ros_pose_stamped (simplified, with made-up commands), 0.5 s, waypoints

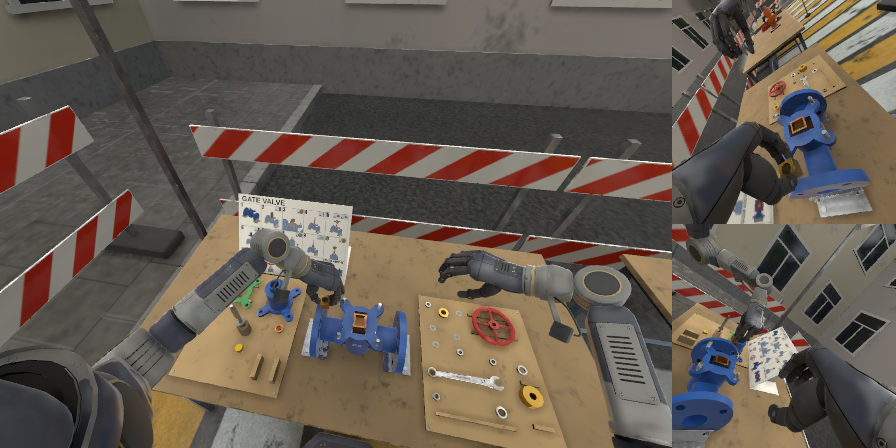R 475 -200 1048, 18 42 -89, 34 82 45, 40, tips 15 19 125, 21 74 126, 4 75 125, -12 75 122, -27 77 109. L 449 98 941, -3 0 -100, -22 98 1, 19, tips 15 -28 124, 24 -61 125, 6 -62 125, -10 -43 56, -22 -41 51. Base. Camera 114 13 1565, 70 12 -70, 17 -99 0
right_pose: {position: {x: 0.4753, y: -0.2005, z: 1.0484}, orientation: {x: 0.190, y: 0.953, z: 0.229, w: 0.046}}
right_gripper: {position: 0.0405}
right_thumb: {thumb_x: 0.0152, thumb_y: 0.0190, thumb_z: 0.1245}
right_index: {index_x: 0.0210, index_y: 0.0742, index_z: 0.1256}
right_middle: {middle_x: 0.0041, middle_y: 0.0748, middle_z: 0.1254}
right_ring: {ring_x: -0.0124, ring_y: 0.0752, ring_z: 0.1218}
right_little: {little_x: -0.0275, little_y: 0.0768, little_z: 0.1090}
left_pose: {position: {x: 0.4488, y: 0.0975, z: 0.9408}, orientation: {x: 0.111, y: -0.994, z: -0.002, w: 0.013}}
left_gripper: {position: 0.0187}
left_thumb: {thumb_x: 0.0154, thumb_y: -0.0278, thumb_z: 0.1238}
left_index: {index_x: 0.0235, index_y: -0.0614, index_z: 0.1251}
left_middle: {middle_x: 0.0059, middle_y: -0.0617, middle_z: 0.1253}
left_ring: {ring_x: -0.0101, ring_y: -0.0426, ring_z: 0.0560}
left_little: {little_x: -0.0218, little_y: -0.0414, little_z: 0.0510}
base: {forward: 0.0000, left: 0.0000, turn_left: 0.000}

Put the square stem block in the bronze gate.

right_pose: {position: {x: 0.4752, y: -0.2009, z: 1.0480}, orientation: {x: 0.190, y: 0.953, z: 0.229, w: 0.046}}
right_gripper: {position: 0.0402}
right_thumb: {thumb_x: 0.0151, thumb_y: 0.0187, thumb_z: 0.1248}
right_index: {index_x: 0.0210, index_y: 0.0741, index_z: 0.1257}
right_middle: {middle_x: 0.0040, middle_y: 0.0745, middle_z: 0.1249}
right_ring: {ring_x: -0.0125, ring_y: 0.0753, ring_z: 0.1217}
right_little: {little_x: -0.0275, little_y: 0.0770, little_z: 0.1088}
left_pose: {position: {x: 0.4290, y: 0.0032, z: 0.9519}, orientation: {x: 0.025, y: -1.000, z: -0.004, w: 0.016}}
left_gripper: {position: 0.0042}
left_thumb: {thumb_x: 0.0169, thumb_y: -0.0463, thumb_z: 0.1179}
left_index: {index_x: 0.0219, index_y: -0.0514, index_z: 0.1218}
left_middle: {middle_x: 0.0053, middle_y: -0.0531, middle_z: 0.1211}
left_ring: {ring_x: -0.0102, ring_y: -0.0429, ring_z: 0.0559}
left_little: {little_x: -0.0213, little_y: -0.0413, little_z: 0.0509}
base: {forward: -0.0001, left: -0.0001, turn_left: 0.000}
